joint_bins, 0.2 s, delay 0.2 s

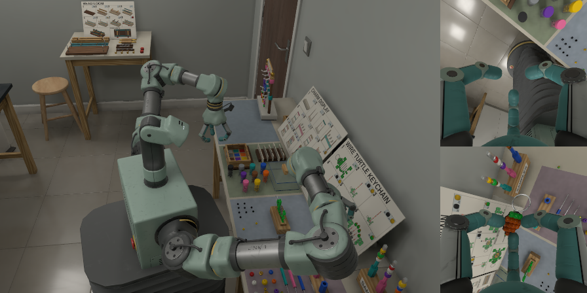R joints 124 39 -103 117 -138 126 55, 502 -250 1070, 43 -36 -83, -76 36 -55, 26, tips 0 -23 132, 18 10 132, -17 9 132. L joints 148 64 -125 128 157 -112 -127, 328 318 1036, 0 0 -100, 76 -65 0, 40, tips 0 28 133, 24 -14 132, -24 -14 132. Torso joints 278. Base. Camera -98 -741 1867, 31 73 -61, 93 -37 3

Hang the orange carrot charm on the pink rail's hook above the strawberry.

129 104 122 111 127 123 111 21 128 128 128 128 128 128 128 128 128 128 128 128 128 128 128 128 72 128 128 128 128 128 128 128 128 128 128 128 128 128
